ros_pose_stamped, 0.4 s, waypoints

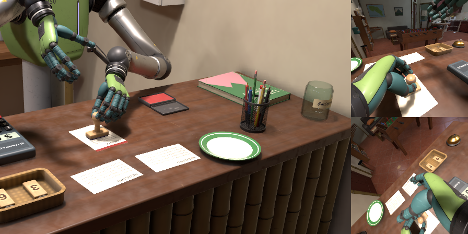R 542 -275 260, 61 59 -54, 43 -81 -40, 96, tips 15 -12 123, 21 106 124, 4 106 125, -13 107 122, -28 104 102. L 499 -184 68, 2 -65 -76, -92 28 -26, 26, tips 15 -26 124, 21 -67 126, 4 -67 126, -13 -64 122, -27 -68 109. Camera 1474 -1067 644, -57 72 -40, 76 64 8
right_pose: {position: {x: 0.5418, y: -0.2750, z: 0.2597}, orientation: {x: -0.868, y: -0.122, z: -0.389, w: 0.283}}
right_gripper: {position: 0.0960}
right_thumb: {thumb_x: 0.0149, thumb_y: -0.0120, thumb_z: 0.1231}
right_index: {index_x: 0.0211, index_y: 0.1056, index_z: 0.1242}
right_middle: {middle_x: 0.0039, middle_y: 0.1063, middle_z: 0.1253}
right_ring: {ring_x: -0.0126, ring_y: 0.1067, ring_z: 0.1216}
right_little: {little_x: -0.0282, little_y: 0.1043, little_z: 0.1022}
left_pose: {position: {x: 0.4992, y: -0.1839, z: 0.0682}, orientation: {x: 0.521, y: -0.779, z: 0.294, w: 0.186}}
left_gripper: {position: 0.0261}
left_thumb: {thumb_x: 0.0149, thumb_y: -0.0256, thumb_z: 0.1245}
left_index: {index_x: 0.0210, index_y: -0.0667, index_z: 0.1257}
left_middle: {middle_x: 0.0043, middle_y: -0.0667, middle_z: 0.1256}
left_ring: {ring_x: -0.0125, ring_y: -0.0641, ring_z: 0.1221}
left_little: {little_x: -0.0273, little_y: -0.0676, little_z: 0.1094}

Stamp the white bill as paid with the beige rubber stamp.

right_pose: {position: {x: 0.5420, y: -0.2750, z: 0.2597}, orientation: {x: -0.868, y: -0.122, z: -0.389, w: 0.283}}
left_pose: {position: {x: 0.4993, y: -0.1839, z: 0.0677}, orientation: {x: 0.519, y: -0.781, z: 0.293, w: 0.186}}
left_gripper: {position: 0.0097}
left_thumb: {thumb_x: 0.0162, thumb_y: -0.0435, thumb_z: 0.1194}
left_index: {index_x: 0.0211, index_y: -0.0569, index_z: 0.1234}
left_middle: {middle_x: 0.0043, middle_y: -0.0637, middle_z: 0.1244}
left_ring: {ring_x: -0.0125, ring_y: -0.0616, ring_z: 0.1221}
left_little: {little_x: -0.0273, little_y: -0.0648, little_z: 0.1094}
